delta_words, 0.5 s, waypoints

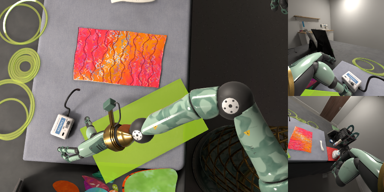R 276 605 303, 0 100 0, -66 0 75, 0, tips 18 37 67, 15 40 104, 5 37 62. L -160 832 64, -59 71 40, 60 6 80, 81, tips 13 10 103, 18 -89 104, 3 -89 105. Camera 1803, 2 98 19, 100 -2 0

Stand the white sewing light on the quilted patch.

R right 1 tipaway 0t500500500i500500500m500500501 L left 12 down 17 away 10 tipaway 0 close 6t500493501i500505501m500504500
